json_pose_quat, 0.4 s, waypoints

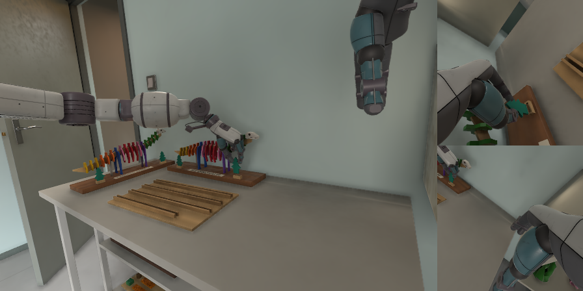R 518 -620 327, 0 0 -100, 100 0 0, 119, tips 21 -14 152, 30 130 154, 6 130 155. L 907 -183 105, 34 -5 -94, 4 100 -4, 8, tips 22 -38 153, 24 -76 155, 9 -55 80. Base. Camera 90 -601 338, 84 51 -18, 51 -86 -6
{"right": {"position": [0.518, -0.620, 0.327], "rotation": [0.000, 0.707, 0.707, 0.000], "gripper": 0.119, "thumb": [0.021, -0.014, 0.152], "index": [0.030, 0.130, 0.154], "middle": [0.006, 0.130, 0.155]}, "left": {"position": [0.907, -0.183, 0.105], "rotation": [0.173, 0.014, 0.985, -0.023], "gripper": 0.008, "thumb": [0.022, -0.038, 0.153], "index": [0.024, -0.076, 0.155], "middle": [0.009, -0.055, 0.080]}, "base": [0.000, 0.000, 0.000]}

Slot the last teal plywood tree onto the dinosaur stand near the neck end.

{"right": {"position": [0.518, -0.620, 0.326], "rotation": [0.000, 0.707, 0.707, 0.001]}, "left": {"position": [0.906, -0.189, 0.097], "rotation": [0.176, 0.017, 0.984, -0.028], "gripper": 0.000, "thumb": [0.022, -0.047, 0.151], "index": [0.025, -0.067, 0.153], "middle": [0.009, -0.055, 0.079]}}
